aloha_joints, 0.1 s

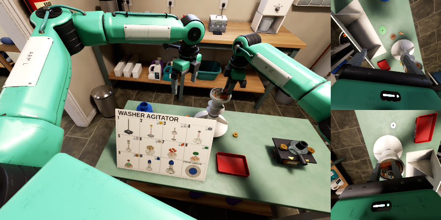R joints 85 9 -76 59 -101 98 123, 729 -34 278, 0 0 -100, -96 -27 0, 32. L joints 107 34 -101 97 104 -87 128, 600 148 342, -1 0 -100, 92 -39 -1, 110. Torso joints 650. Base. Camera 130 32 700, 63 27 -73, 39 -92 0
[1.871, 0.599, -1.767, 1.685, 1.819, -1.523, 2.230, 1.00, 1.482, 0.164, -1.331, 1.037, -1.767, 1.717, 2.146, 0.29, 0.650, 0.000, 0.000, 0.000]

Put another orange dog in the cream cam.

[1.871, 0.599, -1.767, 1.685, 1.819, -1.523, 2.230, 1.00, 1.477, 0.162, -1.334, 1.034, -1.770, 1.711, 2.144, 0.28, 0.650, 0.000, 0.000, 0.000]
